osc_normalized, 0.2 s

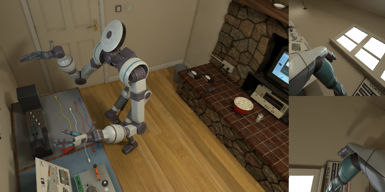R 666 -414 1278, 92 34 17, 38 -84 -38, 119, tips 21 -14 152, 30 130 154, 6 130 155. L 758 280 1091, 70 -69 17, -60 -70 -38, 119, tips 21 13 152, 30 -130 154, 6 -130 154. Base. Camera 942 1179 2218, -52 -51 -68, -74 66 7

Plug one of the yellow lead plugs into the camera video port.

[0.000, 0.000, 0.000, 0.000, 0.000, 0.000, -1.00, 0.000, 0.000, 0.000, 0.000, 0.000, 0.000, 0.000, 0.000, 0.000, 0.000, 0.000, 0.000, 0.000, 0.000, 0.000, -1.00, 0.000, 0.000, 0.000, 0.000, 0.000, 0.000, 0.000, 0.000, 0.000, -0.059, -0.077, -0.018]
